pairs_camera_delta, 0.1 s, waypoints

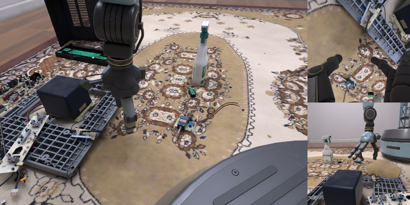R -94 31 608, -7 72 69, -38 -66 65, 84, tips 0 -61 176, 30 123 159, 0 46 176, -30 124 157. Camera 523, -3 -78 -63

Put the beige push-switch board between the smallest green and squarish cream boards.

position x=-33 y=+6 z=-3 rotation rx=+0.9 ry=+6.5 rz=+7.0 grip=-17 thumb thumb_x=+0 thumb_y=+9 thumb_z=+0 index index_x=+0 index_y=+2 index_z=-1 middle middle_x=+0 middle_y=-11 middle_z=-14 ring ring_x=+0 ring_y=+0 ring_z=+1
